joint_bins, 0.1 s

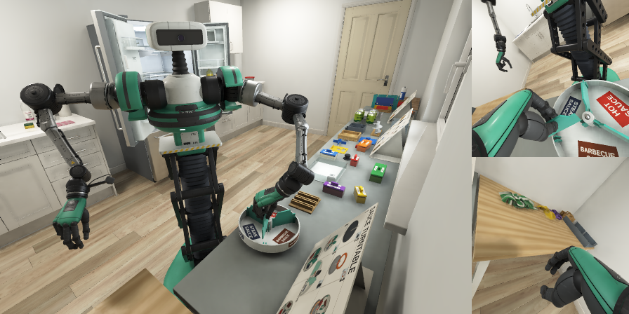R joints 38 99 -85 125 -8 -34 105, 350 -405 136, 18 -2 -98, 97 -17 18, 29, tips 15 25 124, 23 69 125, 7 69 126, -10 40 66, -22 39 60. L joints 73 47 -96 75 122 -74 -104, 433 205 139, -1 -1 -100, 51 86 -1, 0, tips 16 -38 125, 24 -53 126, 6 -54 125, -10 -42 57, -22 -42 52. Torso joints 399. Base. Camera 1007 -52 674, -87 24 -43, 28 96 -4

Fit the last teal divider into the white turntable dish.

128 128 128 128 128 128 128 77 128 128 128 128 128 128 128 128 128 128 128 128 128 128 128 126 128 129 125 130 128 129 0 128 128 128 128 128 128 128 128 128 128 128 128 128 128 128 128 128 128 128
